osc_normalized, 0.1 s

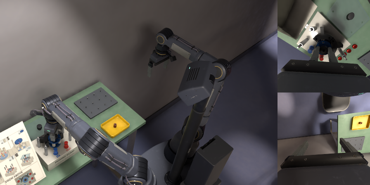R 396 -243 256, 0 0 -100, 0 100 0, 110. L 444 372 121, 0 0 -100, 61 -79 0, 29. Base. Camera -464 889 1479, 46 -54 -71, -67 -73 12

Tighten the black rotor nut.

[0.000, 0.000, 0.000, 0.000, 0.000, 0.000, -1.00, 0.000, 0.000, 0.000, 0.000, 0.000, 0.000, 0.30, 0.000, 0.000, 0.000]
